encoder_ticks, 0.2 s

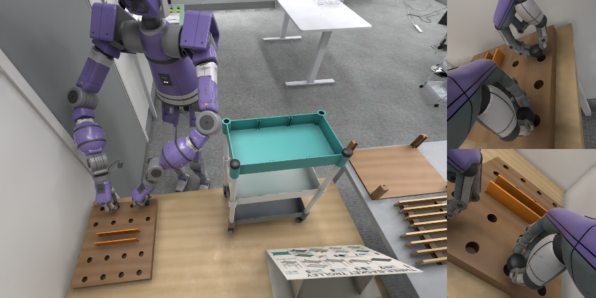R joints 61 28 -79 64 34 -29 36, 542 -125 39, 0 0 -100, 94 35 0, 19, tips 15 30 124, 24 64 125, 6 63 125, -10 43 56. L joints 65 21 -91 67 37 -28 30, 496 7 40, 0 0 -100, -77 64 0, 19, tips 15 -29 124, 23 -61 126, 5 -63 125, -10 -43 55. Torso joints 499. Base. Camera 859 478 989, -61 -15 -77, -23 97 0
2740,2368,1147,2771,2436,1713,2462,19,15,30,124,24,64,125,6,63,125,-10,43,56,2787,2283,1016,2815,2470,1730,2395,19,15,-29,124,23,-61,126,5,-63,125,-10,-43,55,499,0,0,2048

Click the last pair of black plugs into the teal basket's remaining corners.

2741,2368,1147,2772,2435,1712,2463,4,18,57,114,22,50,120,5,50,119,-10,42,56,2737,2280,1107,2817,2468,1698,2315,4,16,-57,114,21,-45,120,5,-50,119,-10,-42,56,499,0,0,2048
